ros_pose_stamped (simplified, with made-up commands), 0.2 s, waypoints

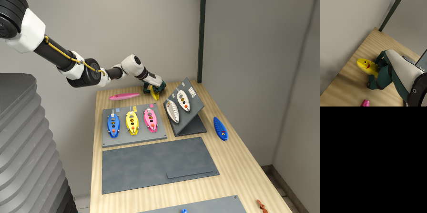R 559 -474 -8, 17 5 -98, 27 -96 0, 24, tips 16 19 106, 17 73 107, 6 43 72, -10 40 64, -22 39 58. Base. Camera -608 -618 646, 84 9 -53, 8 -100 -4
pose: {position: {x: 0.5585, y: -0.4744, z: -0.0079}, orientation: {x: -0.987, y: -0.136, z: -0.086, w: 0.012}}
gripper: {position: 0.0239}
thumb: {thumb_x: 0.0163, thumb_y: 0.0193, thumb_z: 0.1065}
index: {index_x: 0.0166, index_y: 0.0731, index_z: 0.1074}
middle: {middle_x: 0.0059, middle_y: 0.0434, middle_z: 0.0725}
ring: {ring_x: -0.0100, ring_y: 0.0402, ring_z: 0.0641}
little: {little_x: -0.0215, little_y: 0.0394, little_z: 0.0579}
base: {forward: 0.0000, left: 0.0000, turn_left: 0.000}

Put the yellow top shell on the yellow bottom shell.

pose: {position: {x: 0.5557, y: -0.4737, z: 0.0142}, orientation: {x: -0.987, y: -0.136, z: -0.088, w: 0.011}}
gripper: {position: 0.0089}
thumb: {thumb_x: 0.0172, thumb_y: 0.0254, thumb_z: 0.1045}
index: {index_x: 0.0175, index_y: 0.0667, index_z: 0.1056}
middle: {middle_x: 0.0059, middle_y: 0.0434, middle_z: 0.0686}
ring: {ring_x: -0.0100, ring_y: 0.0402, ring_z: 0.0598}
little: {little_x: -0.0202, little_y: 0.0399, little_z: 0.0551}
base: {forward: -0.0005, left: 0.0000, turn_left: 0.000}
